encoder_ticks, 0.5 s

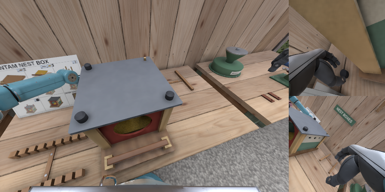R joints 69 113 -40 118 133 -59 -26, 356 -396 369, 21 15 -97, 79 55 26, 65, tips 15 7 124, 23 87 125, 6 87 125. L joints 82 49 -93 72 92 -37 -10, 612 307 47, 1 -1 -100, -87 49 -1, 41, tips 15 -19 124, 24 -75 125, 6 -75 125. Torso joints 328. Base. Head 0 48. Camera 140 0 532, 67 0 -74, 0 -100 0
2838,3339,1589,3389,3557,1382,1754,65,15,7,124,23,87,125,6,87,125,2983,2610,985,2863,3091,1633,1940,41,15,-19,124,24,-75,125,6,-75,125,328,0,0,2048,2048,2594

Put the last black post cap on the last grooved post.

2839,3339,1587,3389,3557,1383,1753,64,15,7,124,23,87,125,6,86,125,2956,2588,964,2825,3115,1676,1910,41,15,-19,124,24,-75,125,6,-75,125,328,0,0,2048,2048,2594
